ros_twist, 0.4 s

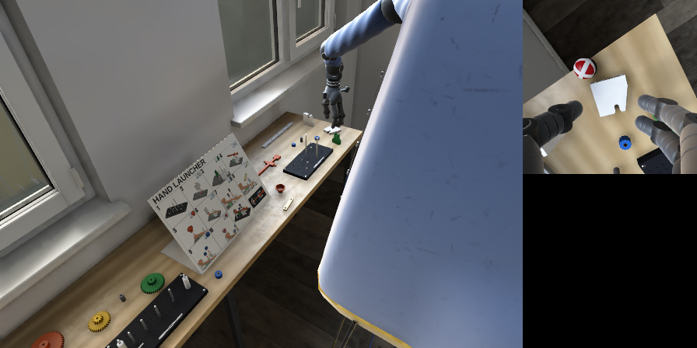R 668 -920 827, 0 1 -100, -81 59 1, 71, tips 0 -48 176, 15 46 177, -15 46 177. Base. Camera 8 454 1701, 50 -61 -62, -81 -58 -8

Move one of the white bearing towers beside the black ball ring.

twist: {linear: {x: 0.002, y: 0.001, z: -0.079}, angular: {x: -0.01, y: -0.01, z: 0.02}}
gripper: {position: 0.072}
thumb: {thumb_x: 0.000, thumb_y: 0.000, thumb_z: 0.000}
index: {index_x: 0.000, index_y: 0.000, index_z: 0.000}
middle: {middle_x: 0.000, middle_y: 0.000, middle_z: 0.000}
cmd_vel: {linear: {x: 0.000, y: 0.000}, angular: {z: 0.000}}
